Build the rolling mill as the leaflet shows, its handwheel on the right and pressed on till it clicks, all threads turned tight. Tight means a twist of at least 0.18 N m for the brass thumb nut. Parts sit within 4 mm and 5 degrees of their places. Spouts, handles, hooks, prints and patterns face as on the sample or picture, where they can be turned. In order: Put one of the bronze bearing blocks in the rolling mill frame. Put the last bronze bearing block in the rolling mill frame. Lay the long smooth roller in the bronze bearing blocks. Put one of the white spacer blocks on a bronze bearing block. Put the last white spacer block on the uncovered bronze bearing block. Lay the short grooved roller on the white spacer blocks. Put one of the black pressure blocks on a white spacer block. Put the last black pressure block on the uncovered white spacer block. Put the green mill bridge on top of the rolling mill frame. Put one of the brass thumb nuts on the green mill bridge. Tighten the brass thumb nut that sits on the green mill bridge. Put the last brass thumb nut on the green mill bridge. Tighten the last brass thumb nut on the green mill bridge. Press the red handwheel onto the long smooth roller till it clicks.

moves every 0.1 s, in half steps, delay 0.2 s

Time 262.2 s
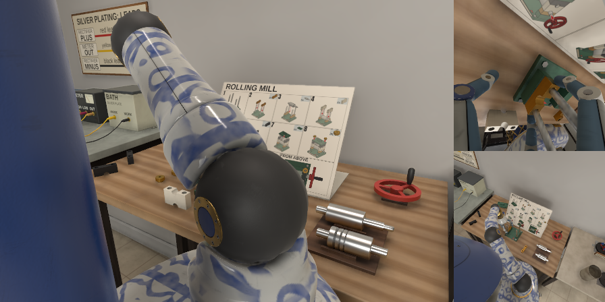C520 R481583445530594481577465447099t500434647i543532648m457532648e466499379

Ri508502499m490498499
Ri512498499m486493499
Ri511496499m488493499
Ri509495500
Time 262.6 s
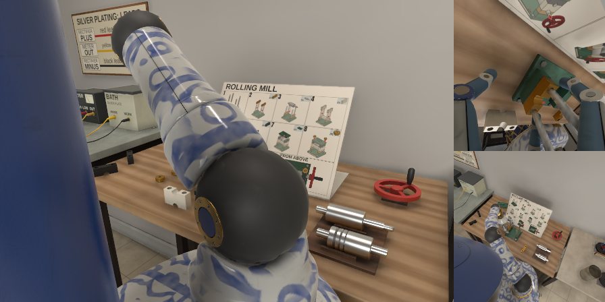C520 R481582444530594481577465447111t500433647i546540647m454542647e466499379

Ri505496500m496498500
Rm498499500
hold
hold
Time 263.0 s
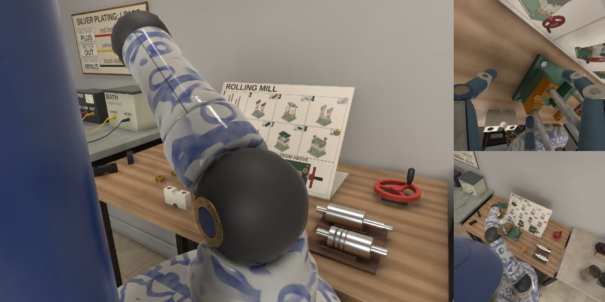C520 R481582444530594481577465447119t500433647i558535647m442534647e466499379

R500484500
R500466500
R500436498
R498414492502502504500
